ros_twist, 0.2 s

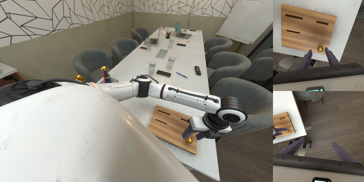R 465 -345 342, 0 0 -100, 0 -100 0, 128. L 430 -16 101, -1 1 -100, 69 -73 -1, 58. Base. Head 48 47. Camera 123 59 597, 46 51 -73, 75 -67 0

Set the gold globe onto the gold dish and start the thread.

right_twist: {linear: {x: 0.000, y: 0.000, z: 0.000}, angular: {x: 0.00, y: 0.00, z: 0.00}}
right_gripper: {position: 0.128}
left_twist: {linear: {x: 0.004, y: -0.038, z: -0.008}, angular: {x: 0.00, y: 0.00, z: 0.02}}
left_gripper: {position: 0.058}
cmd_vel: {linear: {x: 0.000, y: 0.000}, angular: {z: 0.00}}
head: {pan: 0.00, tilt: 0.00}
